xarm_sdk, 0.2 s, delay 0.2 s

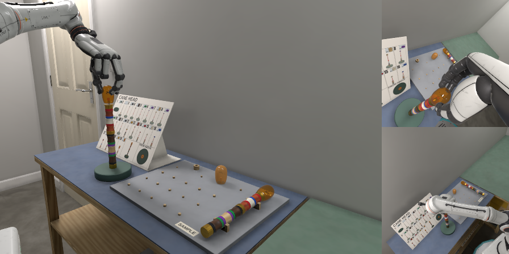R 512 285 334, 0 -1 -100, 58 -82 1, 36, tips 19 38 176, 34 96 179, 9 95 179, -14 60 80, -31 59 73. Base. Camera 220 -689 429, 54 80 -24, 83 -56 0
arm.set_servo_cartesian([512.4, 285.5, 333.7, 179.6, 0.2, 35.1])
arm.set_gripper_position(224)
arm.move_thumb(19.4, 38.4, 176.4)
arm.move_index(33.9, 95.8, 178.6)
arm.move_middle(8.5, 95.4, 178.5)
arm.move_ring(-14.2, 59.9, 79.9)
arm.move_little(-31.1, 59.1, 72.5)
base.move(0.0, 0.0, 0.0)

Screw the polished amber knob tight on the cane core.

arm.set_servo_cartesian([512.5, 285.7, 333.6, 180.0, 0.4, 45.1])
arm.set_gripper_position(314)
arm.move_thumb(19.8, 31.5, 176.4)
arm.move_index(33.9, 101.5, 178.2)
arm.move_middle(8.5, 103.7, 177.6)
arm.move_ring(-14.2, 58.3, 85.1)
arm.move_little(-30.7, 56.9, 77.2)
base.move(0.0, -0.1, 0.0)
